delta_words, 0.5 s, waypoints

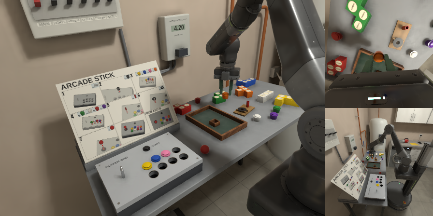R 276 393 876, 0 100 0, 89 0 -45, 32. Base. Camera 1305, -4 46 89, 100 9 0

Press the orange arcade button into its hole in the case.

R left 117 up 5 near 149 tipaway 0 close 30 B500500500
